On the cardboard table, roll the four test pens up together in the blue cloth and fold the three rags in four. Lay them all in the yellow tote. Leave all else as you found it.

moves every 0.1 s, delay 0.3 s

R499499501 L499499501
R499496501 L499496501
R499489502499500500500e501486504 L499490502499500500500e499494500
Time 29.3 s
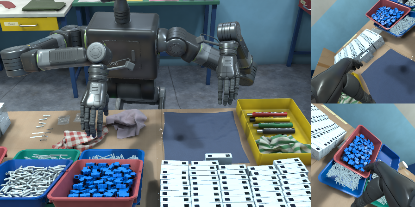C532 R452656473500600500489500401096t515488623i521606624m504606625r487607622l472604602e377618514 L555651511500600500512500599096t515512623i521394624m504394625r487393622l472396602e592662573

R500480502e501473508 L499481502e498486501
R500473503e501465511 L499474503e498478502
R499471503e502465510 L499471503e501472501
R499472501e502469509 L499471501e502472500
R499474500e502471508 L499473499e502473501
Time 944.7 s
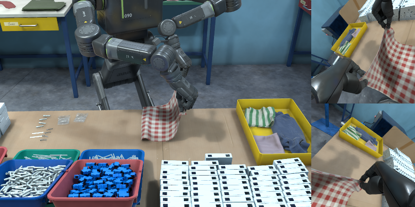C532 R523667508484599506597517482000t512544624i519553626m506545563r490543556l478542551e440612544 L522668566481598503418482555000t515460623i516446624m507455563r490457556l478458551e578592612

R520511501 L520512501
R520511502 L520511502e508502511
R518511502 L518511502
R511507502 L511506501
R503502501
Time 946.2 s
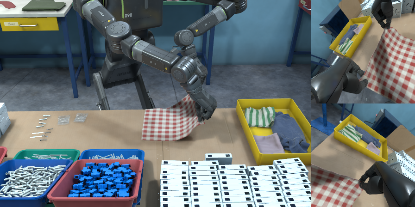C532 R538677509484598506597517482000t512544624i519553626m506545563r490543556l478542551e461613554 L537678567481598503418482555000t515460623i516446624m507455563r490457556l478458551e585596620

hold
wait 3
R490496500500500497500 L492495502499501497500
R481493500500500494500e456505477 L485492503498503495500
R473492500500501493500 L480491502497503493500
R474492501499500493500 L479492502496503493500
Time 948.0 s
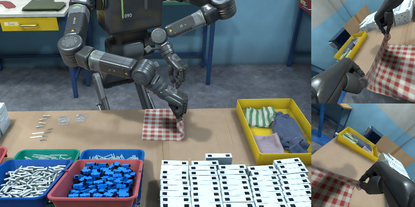C532 R515674509515599500597485482000t512543624i519553626m506545563r490543556l478542551e412624545 L517675568502599489424509565000t515460623i516446624m507455563r490457556l478458551e566598602

R480511502498500488500 L483510503494505495500e476511488
R480511502498500488500 L483512503495505495500
R480512502498500488500 L483512503495505495500e478519493
R481513502499500489500 L483512503495504495500e483527497
R481515502498500489500 L484513503495504495500e485531500
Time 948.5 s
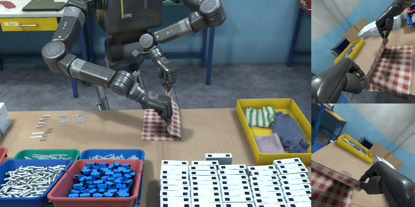C532 R504679510538592496591461483000t512543624i519552626m506545563r490543556l478542551e397633552 L507680569512597478432524570000t515460623i516446624m507455563r490457556l478458551e553604595

R482515502498500489500 L485514503495504496500e486531502
R482514502498500490500 L485514503495505496500e487529504
R483514502498500490500 L485514503495505497500e486527505
R483515502498499490500 L485514502495504497500e488527506
R485515502498499491500 L486514502496504497500e489525507
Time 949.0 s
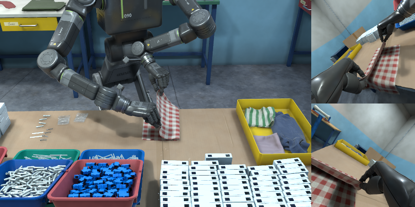C532 R495687511556583494581444484000t512543624i519552626m506545563r490543556l478542551e390646564 L499687570518593468441536572000t515460623i516446624m507455563r490457556l478458551e545619595

R490509501 L491509502498503498500e493516505
R496503501499500498500
hold
hold
hold
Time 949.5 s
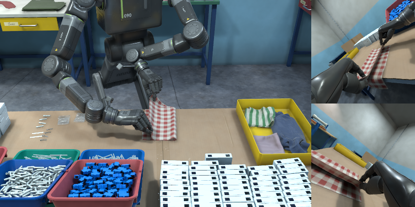C532 R489692511565575492574434486000t511542624i519552626m506545563r490543556l478542551e391654572 L493693570520591463446542573000t515460623i516446624m507455563r490457556l478458551e541629598

hold
hold
R502499501 L501499501
L502499501
hold
